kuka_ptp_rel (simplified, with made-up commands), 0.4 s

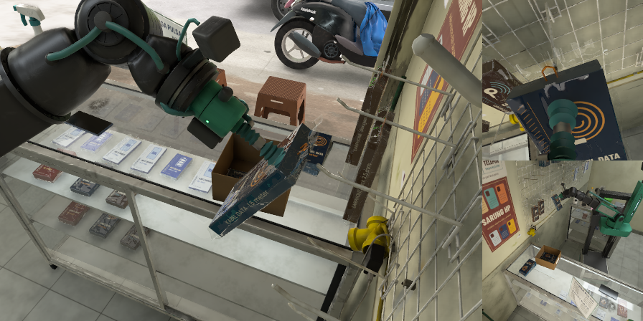R joints 68 117 61 74 -38 -70 -134, 197 -667 1369, -30 -81 -51, -91 39 -9, 0. Torso joints 691. Camera -67 -646 1607, 73 4 -68, 7 -100 2

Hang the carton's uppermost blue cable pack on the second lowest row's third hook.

PTP_REL {A1 0.90, A2 -1.17, A3 1.7, A4 1.7, A5 0.19, A6 1.59, A7 0.17}
